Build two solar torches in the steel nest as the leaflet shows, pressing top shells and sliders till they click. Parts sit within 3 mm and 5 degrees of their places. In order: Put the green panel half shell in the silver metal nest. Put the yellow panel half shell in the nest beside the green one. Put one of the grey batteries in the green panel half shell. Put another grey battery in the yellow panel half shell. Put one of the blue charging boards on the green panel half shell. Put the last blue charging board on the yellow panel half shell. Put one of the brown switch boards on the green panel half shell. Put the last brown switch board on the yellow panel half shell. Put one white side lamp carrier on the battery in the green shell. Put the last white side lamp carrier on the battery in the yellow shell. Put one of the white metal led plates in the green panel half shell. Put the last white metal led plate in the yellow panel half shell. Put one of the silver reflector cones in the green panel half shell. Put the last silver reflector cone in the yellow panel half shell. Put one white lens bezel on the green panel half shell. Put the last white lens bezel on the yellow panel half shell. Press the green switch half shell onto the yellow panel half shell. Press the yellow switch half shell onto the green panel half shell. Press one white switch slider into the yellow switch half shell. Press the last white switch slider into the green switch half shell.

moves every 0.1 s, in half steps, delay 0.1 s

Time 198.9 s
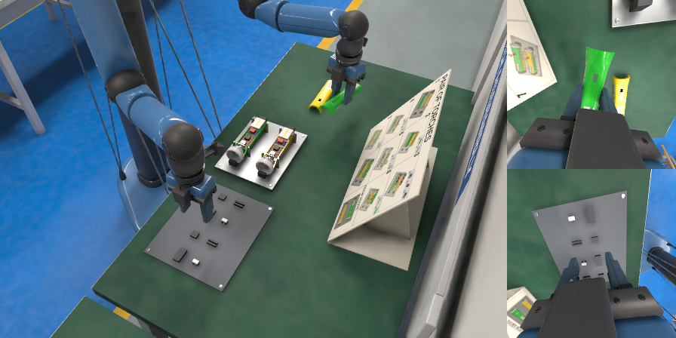C549 R463711403500600500412500547050e419670468 L554712499500600500427500568032e495664553

L427502422500484500500
L429502423499484502500
L430502421499484502500
L430502421499482502500
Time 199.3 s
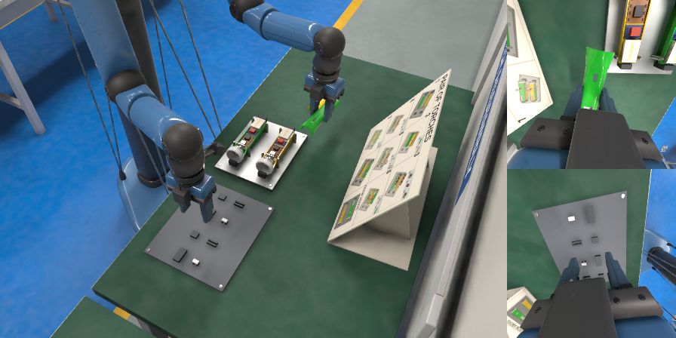C549 R463711403500600500412500547050e419670468 L539713484500600500420500560032e491663548

L431502422500482500500
L433502427500484500500
L446500442498488499500
L462500459497492501500
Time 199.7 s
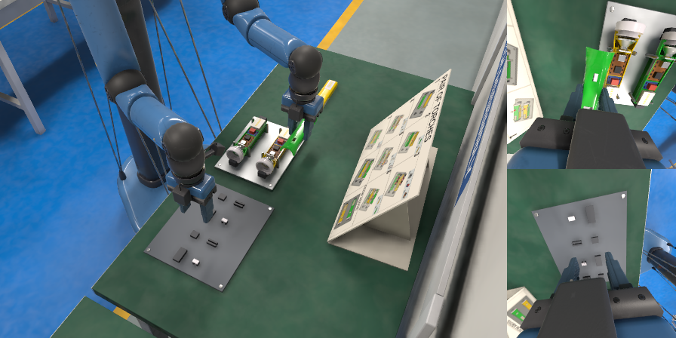C549 R463711403500600500412500547050e419670468 L523713466501600500412501548032e486659537

L479500479499496502500
hold
hold
hold
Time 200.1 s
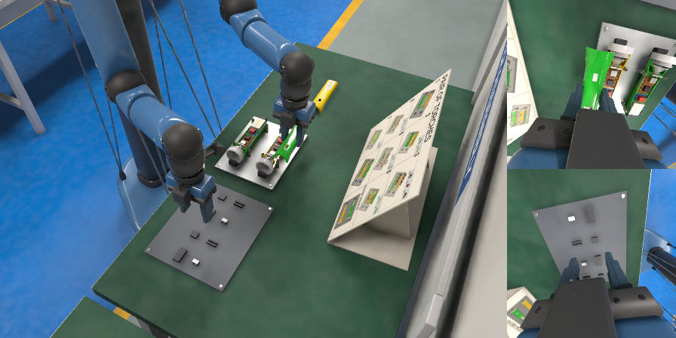C549 R463711403500600500412500547050e419670468 L521714463500600500411500546032e485658535

L489500508501500498492
L476504513504502497500
L469510518
L467514522503500499500
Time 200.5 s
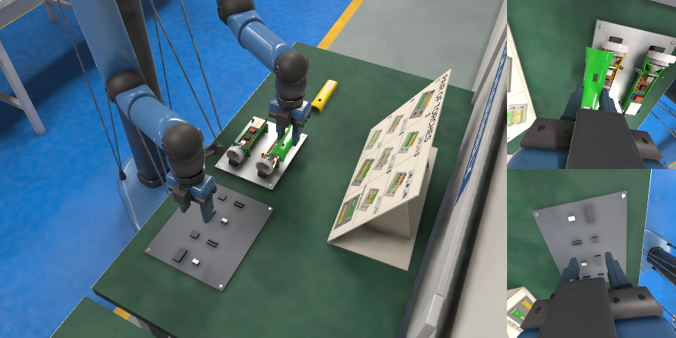C549 R463711403500600500412500547050e419670468 L516715466501600501412500547032e482661538

L473516518503500499500
L480516513504500500504
L489518508
L495518502
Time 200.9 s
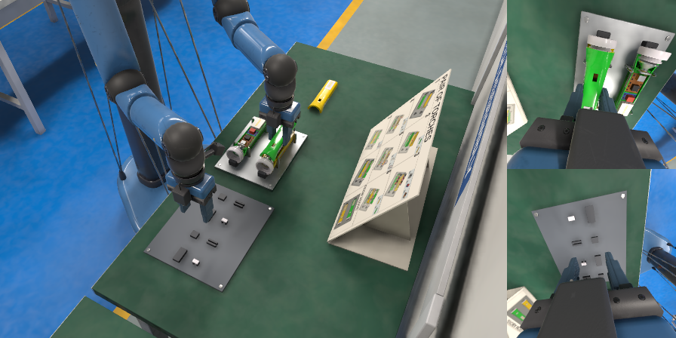C549 R463711403500600500412500547050e419670468 L512718469501600504412500547032e480663540

L496512498
L497506496498500499490
L499506497
L500506500
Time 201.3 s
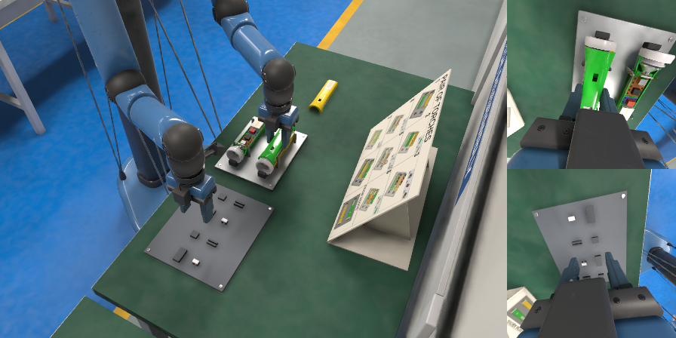C549 R463711403500600500412500547050e419670468 L511721468502600503412500547034e480663540

L499506502497500501500
L499506502495500502500
L502504501496500503500
hold
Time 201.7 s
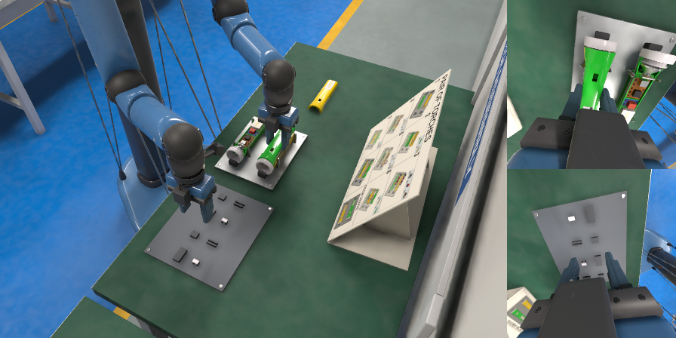C549 R463711403500600500412500547050e419670468 L511722468501600501412500547035e479664542

hold
hold
L498500499
hold
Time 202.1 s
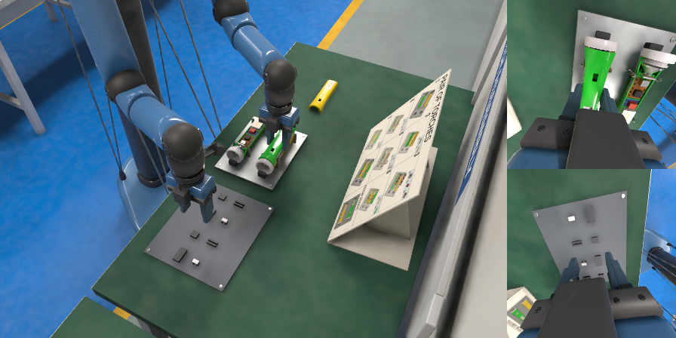C549 R463711403500600500412500547050e419670468 L512722468500600501412500547035e480664542

L498506499
L500512500
L500518500
L499522502
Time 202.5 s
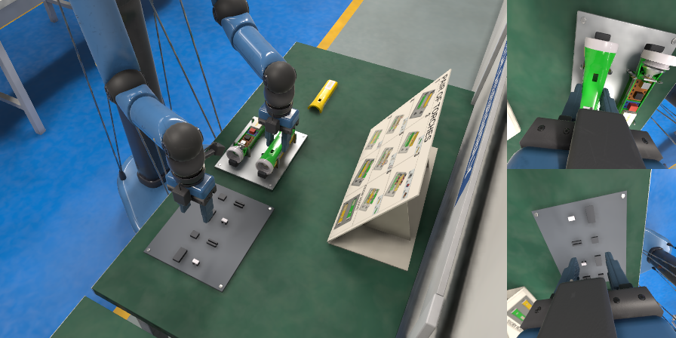C549 R462711404500600500412500547050e419670468 L511723468500600500412500547035e480663541

L501528503
L501534503
L501536503
L501534503
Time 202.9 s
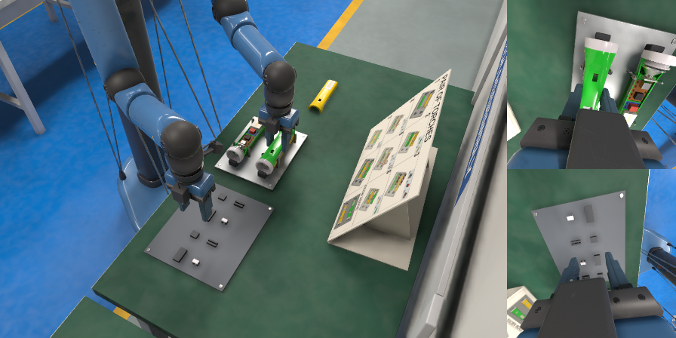C549 R462711404500600500412500547050e419670468 L511724468500600499412501547035e480663541

L499524502
R504502495 L499514502
L499506502
L499500502
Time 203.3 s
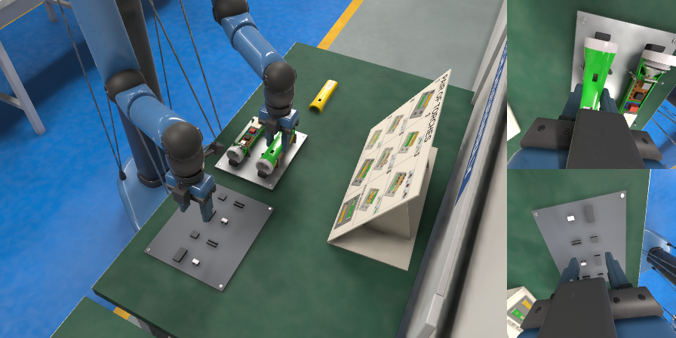C549 R463711404500600500412500547050e419670468 L511724468500600500412500547035e480664542

L499498502
hold
hold
hold
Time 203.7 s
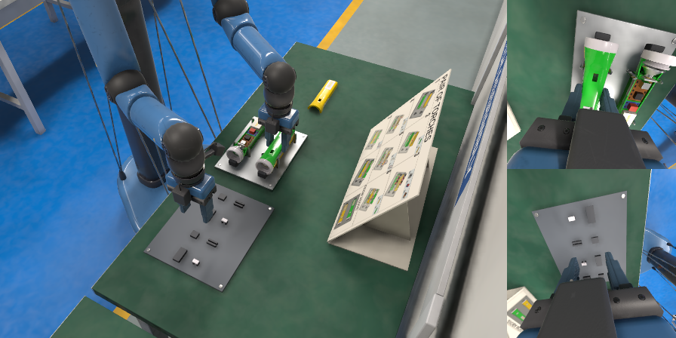C549 R463711403500600500412500547050e419670468 L511724468500600501412500547035e480664541

hold
L500500500500500500514
hold
hold
hold
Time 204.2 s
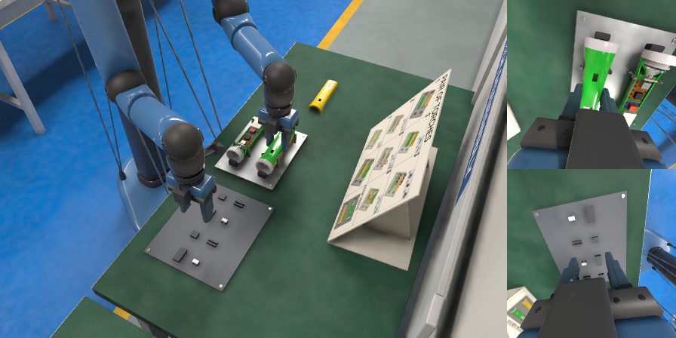C549 R463711403500600500412500547050e419670468 L511724468500600500412500547035e480664541

hold
hold
L501494503
L503470508
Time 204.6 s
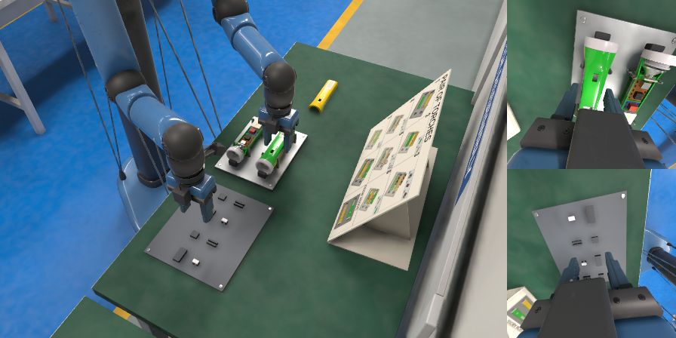C549 R463711403500600500412500547050e419670468 L511724468500600501412500547049e480664541

L511452519
L526462546
L543480572
L552494585
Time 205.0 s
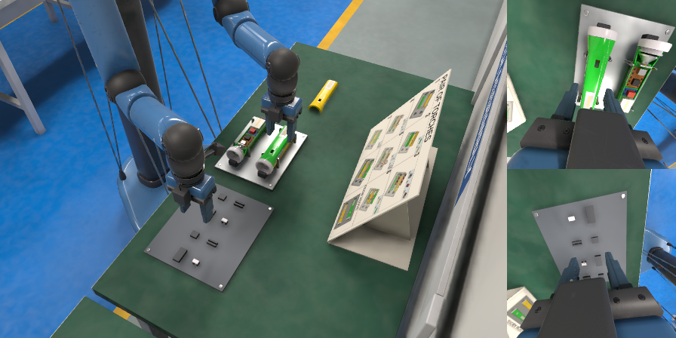C549 R462711403500600500412500547050e419670468 L514716473500600500412500547049e480665545

L554502591
L555504592500500500500
L554504591
L554504591
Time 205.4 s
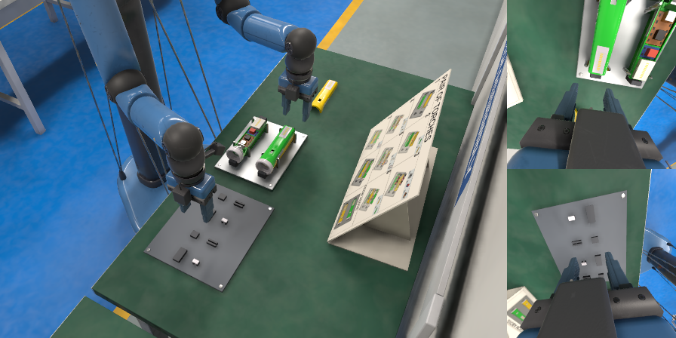C549 R463711404500600500412500547050e419670468 L528716496500600500412500547049e480671560

L554504591
L554504591
L554504589
L554506586
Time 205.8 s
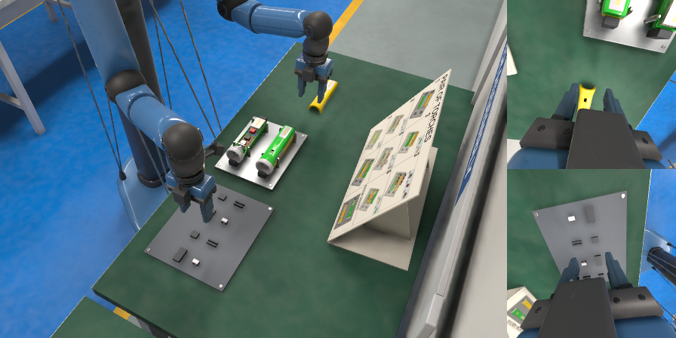C549 R463711403500600500412500547050e419670468 L540717516500600500412500547049e480672568

L546510578
L531524555
L515532528
L505520509
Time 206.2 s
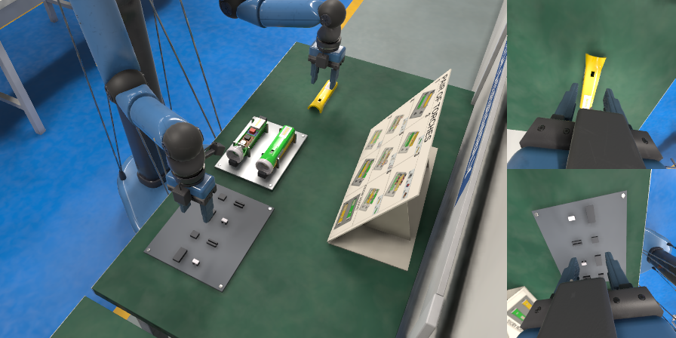C549 R463711404500600500412500547050e419670468 L548720530500600500412500547049e481673571

L502506501
hold
hold
L504520506
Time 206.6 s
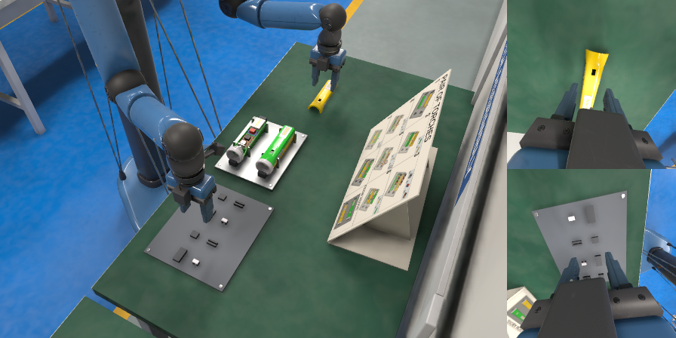C549 R463711403500600500412500547050e419670468 L549723531500600500412500547049e481673572

L507538512
L505540512
L502534505
L499530502
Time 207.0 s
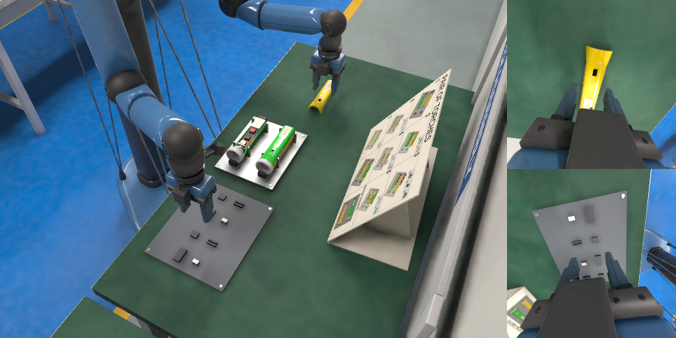C549 R463711404500600500412500547050e419670468 L550730533500600500412500547049e481673572

L500524500
L500514500
hold
hold
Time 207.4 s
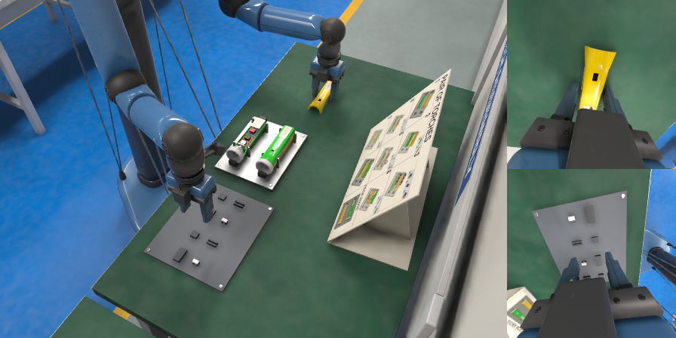C549 R463711403500600500412500547050e419670468 L550734533500600500412500547049e481673572

hold
R500500500500500500477 L498498499500500500480
hold
L500500500
hold
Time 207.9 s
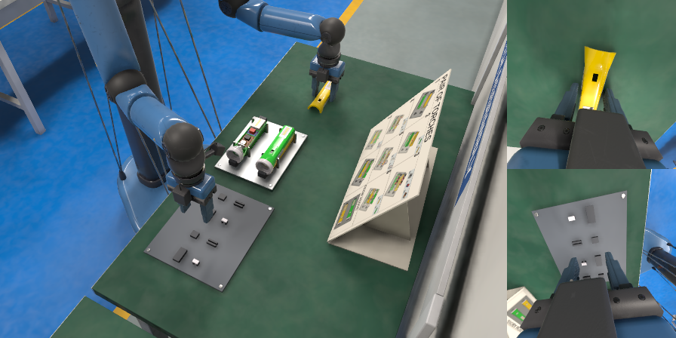C549 R463711403500600500412500547044e419670468 L550734533500600500412500547049e481673572

hold
hold
R510504507 L500486500
R531514518 L500460500
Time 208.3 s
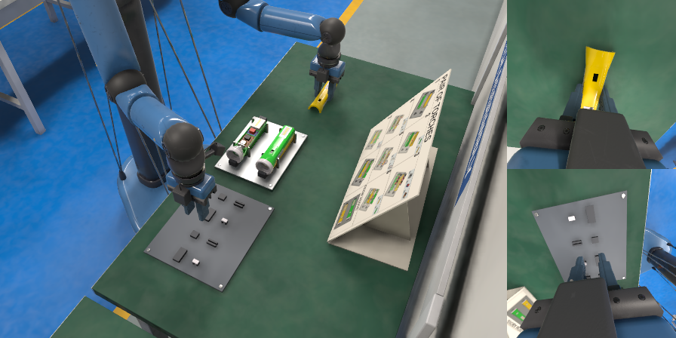C549 R463711404500600500412500547027e419670468 L550734533500600500412500547033e481673572

R549528526 L500442500500500500494
R557540530 L500438500
R548544526 L497436496
R527544513 L494434490
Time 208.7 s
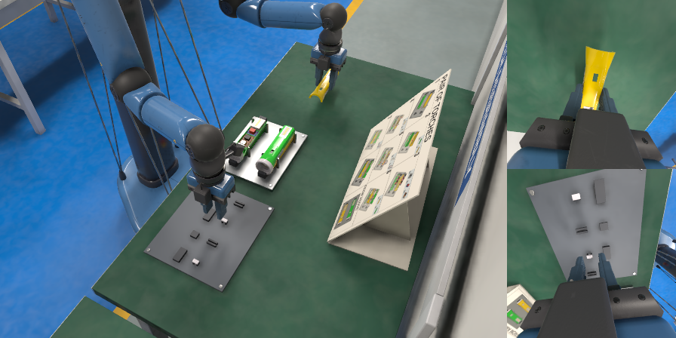C549 R475720410500600500412500547027e423670470 L550720533500600500412500547033e481673572

R509534504 L477444473
L454466449
R497502501 L439486430499502502500
L434496421
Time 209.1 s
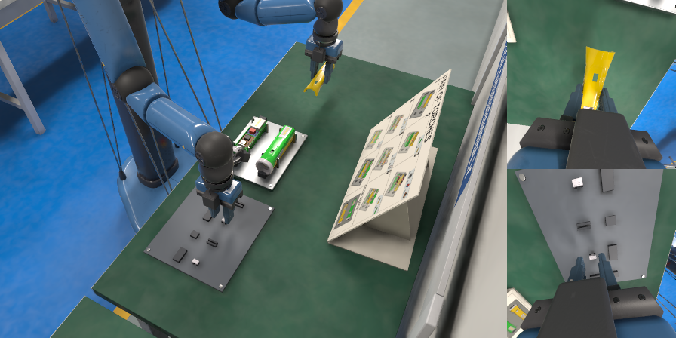C549 R476724410500600500412500547027e423670470 L541711522500600500412500548032e480673569

L433502418
L433504418
L433506418
L433506418
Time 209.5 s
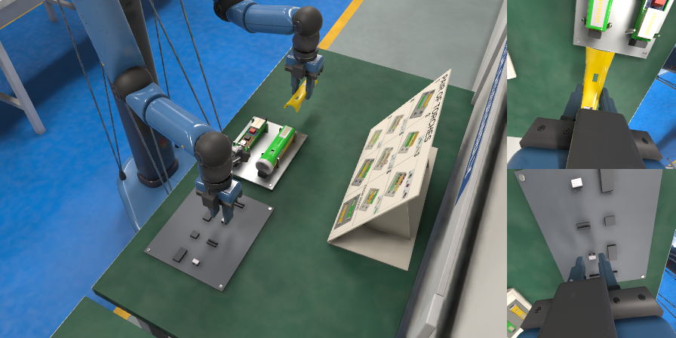C549 R476724410500600500412500547027e423670470 L526712504500600500412500548032e477672564

L433504418
L433502418
L432504420
L436504422
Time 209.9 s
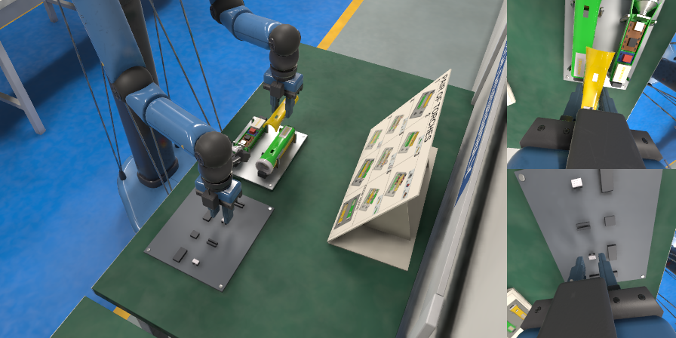C549 R476724410500600500412500547027e423670470 L511713486500600500412500548032e476670556

L444502432
L457500448
L473500469
L488500488
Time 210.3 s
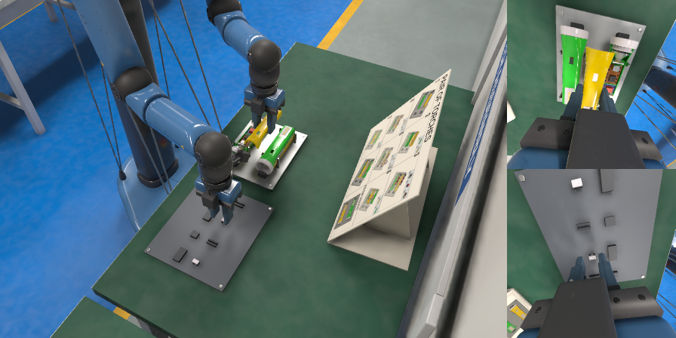C549 R476724410500600500412500547027e423670470 L501714475500600500412500548032e474668549

hold
hold
hold
hold
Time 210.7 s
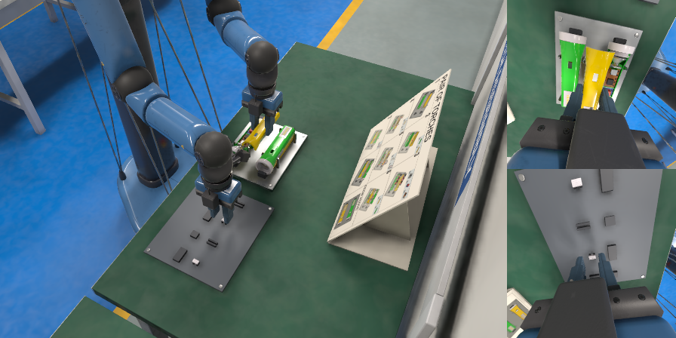C549 R476724410500600500412500547027e423670470 L501714474500600500412500548032e474668548

L490500506501500498492
L478502514504500497500
L469508518
L468514520503500499500
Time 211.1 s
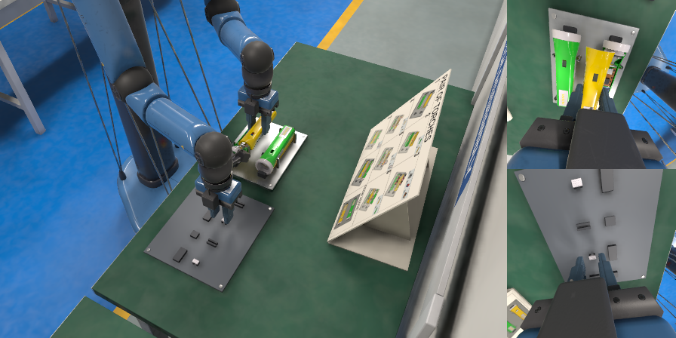C549 R476724410500600500412500547027e423670470 L497714476501600501412500548032e472669551

L473518518503500499504
L481516511503500499500
L488518505
L495518502
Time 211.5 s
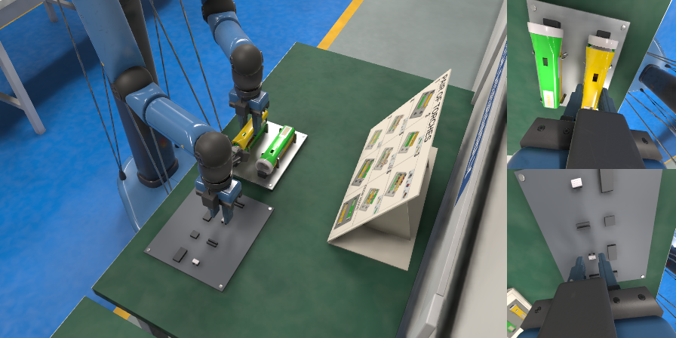C549 R476724410500600500412500547027e423670470 L492719479502600503412500548032e470670554

L496512498
L496506498500500500490
L498506499
L500508500
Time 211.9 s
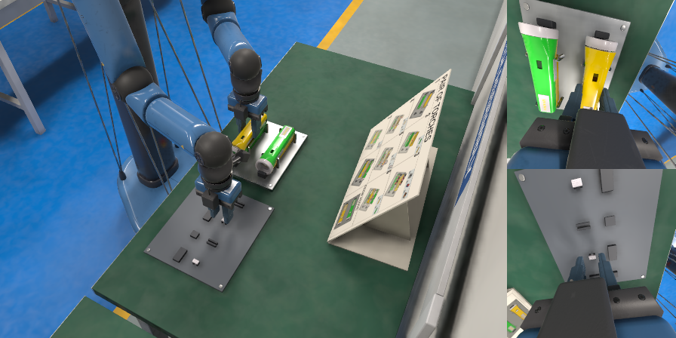C549 R476724410500600500412500547027e423670470 L492721479502600503412500548035e470670554

L500508500497500501500
L500506500494500504500
hold
hold
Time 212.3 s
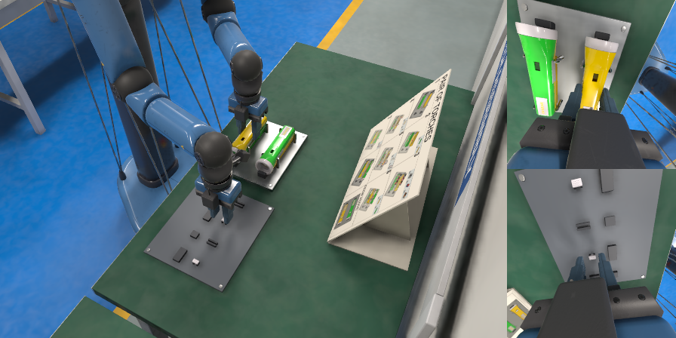C549 R476724410500600500412500547027e423670470 L492722479500600500412500548035e470671555

hold
R504516506500498500500
R507532512500496500500 L500502500
R505532512 L500508500
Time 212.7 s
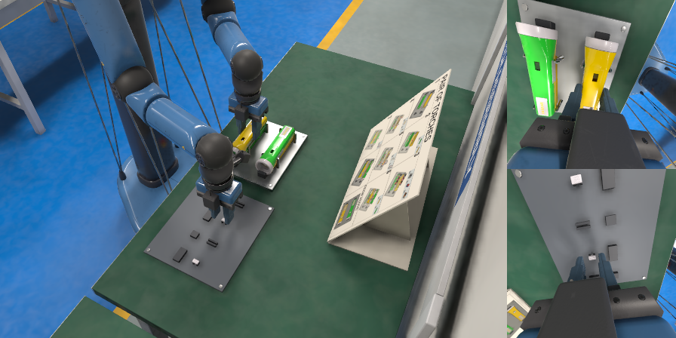C549 R476727411500600500411500546027e423670470 L492722479500600500412500548035e470671555

R500524504 L500512500
R500512500 L500516500
L502522501
R501500498 L501528503500500500500
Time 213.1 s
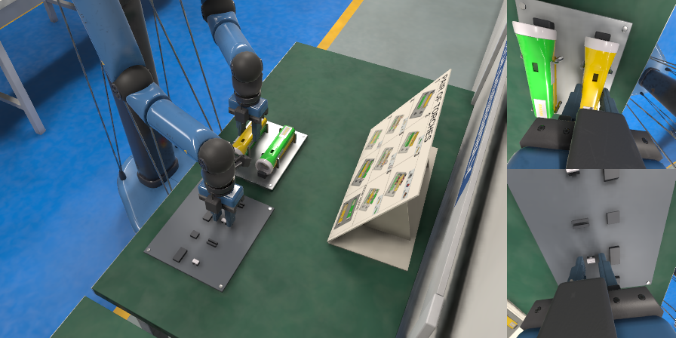C549 R477731412500600500411500545027e423670471 L492724479500600500412500547035e470671555

L501534503
hold
hold
L501524503
L501514503
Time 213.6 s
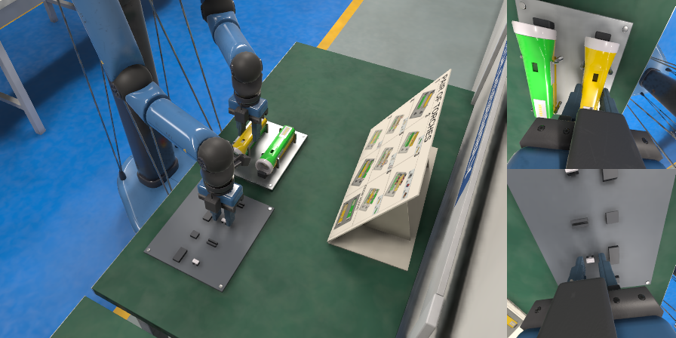C549 R476731413500600500411500545027e423670471 L492724479500600500412500547035e470671555

L501506503
L499500502
hold
L499498502
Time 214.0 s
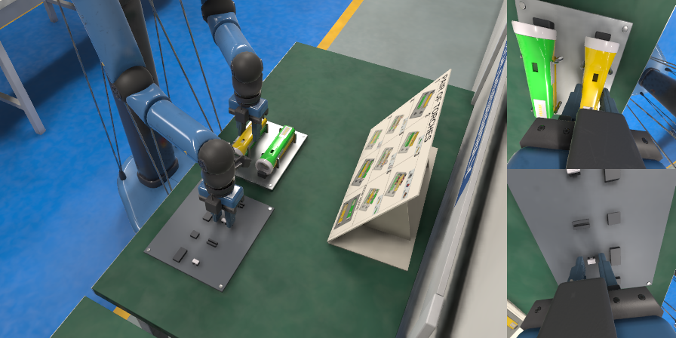C549 R477731412500600500411500546027e423671471 L492724479500600500412500547035e470671555

hold
hold
hold
R500500500500500500480 L500500500500500500510
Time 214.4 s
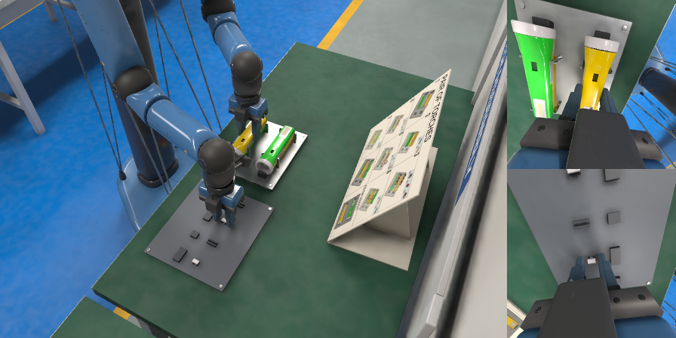C549 R477731412500600500411500546027e423670471 L491724479500600500412500547035e470671556

hold
hold
hold
hold
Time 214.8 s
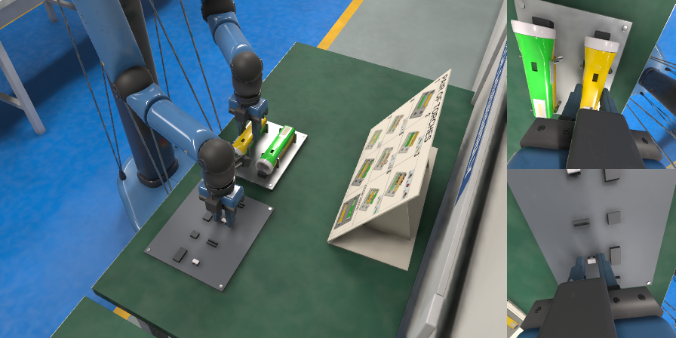C549 R477731412500600500411500546027e423670471 L491724479500600500412500547038e470671556

hold
R500498500 L502496501
R500480500 L505474504
R500458500 L510452512
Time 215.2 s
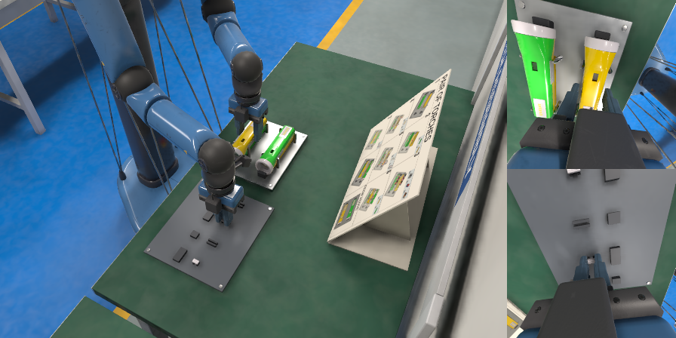C549 R477730412500600500411500546013e423670471 L492723479500600500412500547045e470671556

R499444502 L529456532
R500436504 L551470556
R504436520 L561482570
R507444541 L568492575
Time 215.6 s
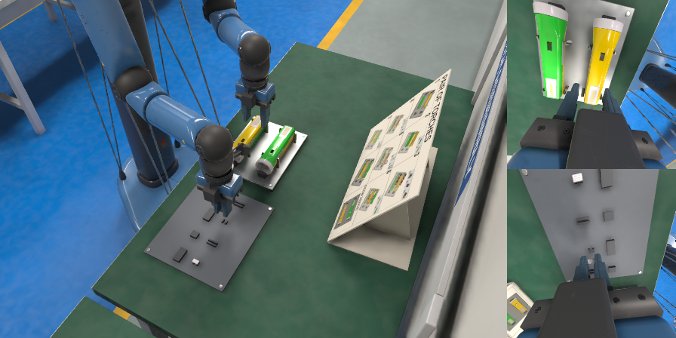C549 R477717413500600500411500546013e423670471 L500714488500600500412500547045e471673562

R510468571 L570494576
R514492594500502500500 L570494576
R516504604 L568496575
R515506605 L568496575
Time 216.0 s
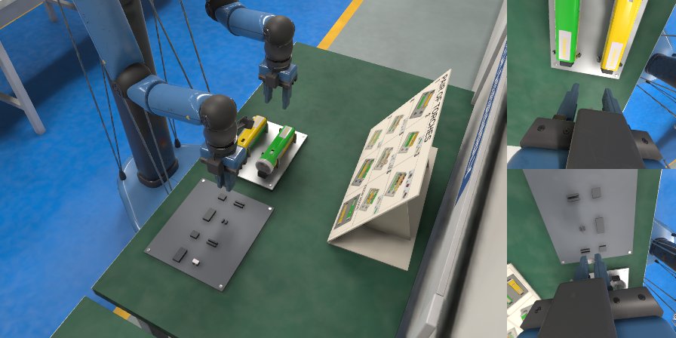C549 R479712427500600499411500546013e420672478 L514713503500600500412500547045e472674568

R515506605 L570494576
R516506604502502501500 L570494576
R517506602 L567496573
R515506596 L562496568
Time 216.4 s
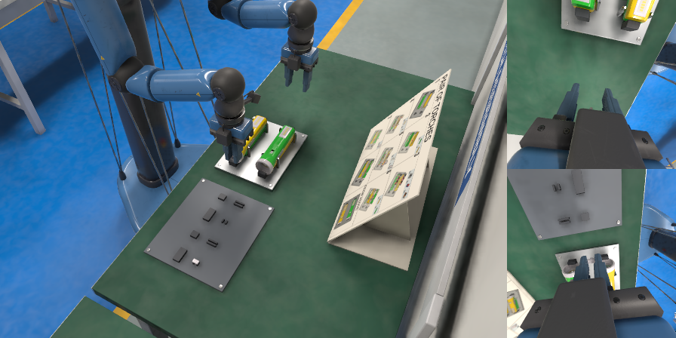C549 R483713450500600499412500547013e415674487 L529712520500600500412500547045e473674573

R513506578 L551496556
R509504555 L536496540
R504502529 L520498519
hold
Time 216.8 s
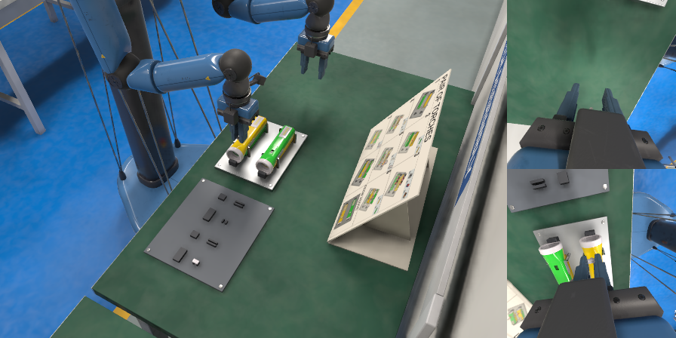C549 R486714468500600499412500547013e412675490 L540711532500600500412500547045e476674574

R500500500 L500500500
hold
R502500501
R505504509
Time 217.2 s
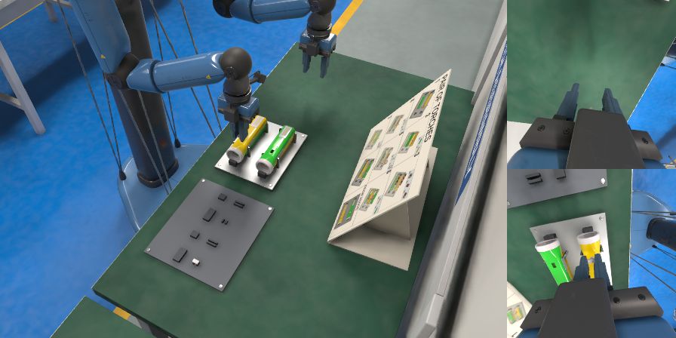C549 R486714469500600500412500547013e412675491 L541711533500600500412500547045e476674574

R508508515
R506510514
R505512509
R503512504
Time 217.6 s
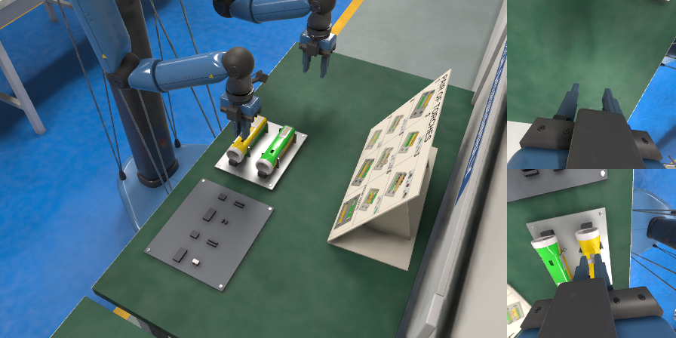C549 R487716471500600500412500547013e412675491 L541711533500600500412500547045e476674574

R501510503
R499510502
R500510500
R500506500
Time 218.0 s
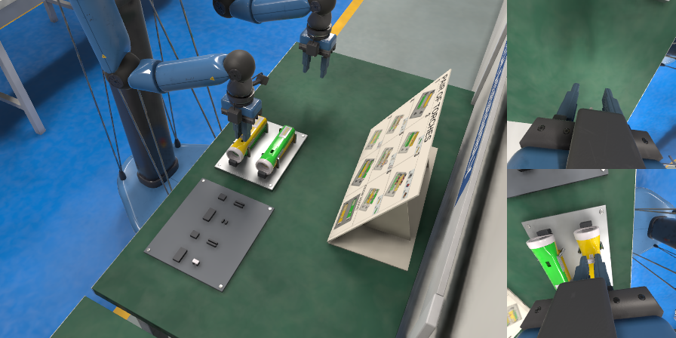C549 R487718472500600500412500547013e412675491 L541711533500600500412500547045e476674574

hold
hold
R500506500
R500514500
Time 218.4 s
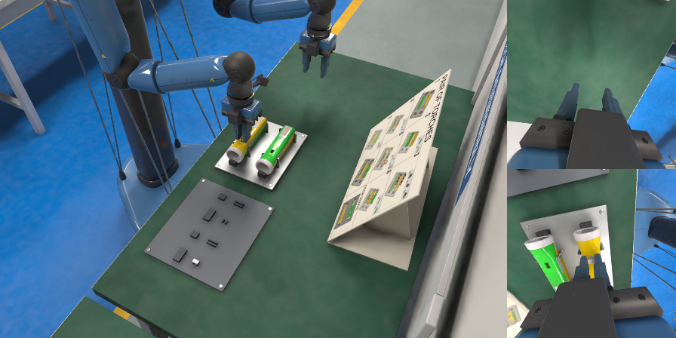C549 R487719472500600500412500547013e411675491 L541711533500600500412500547045e476674574

R500516500
R500520500
hold
hold
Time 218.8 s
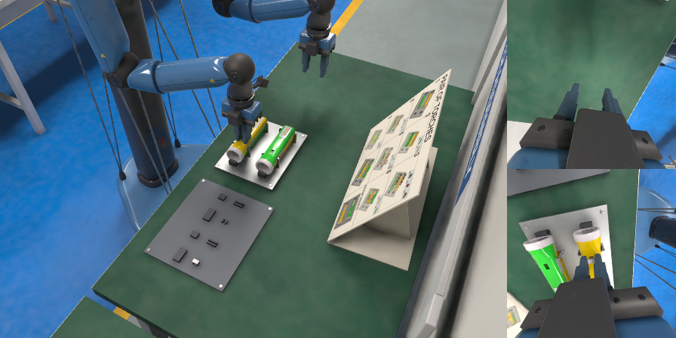C549 R488720472500600499412501547013e411675491 L540711533500600500412500547045e476674574

R498510499
R497502501
R497500501
hold
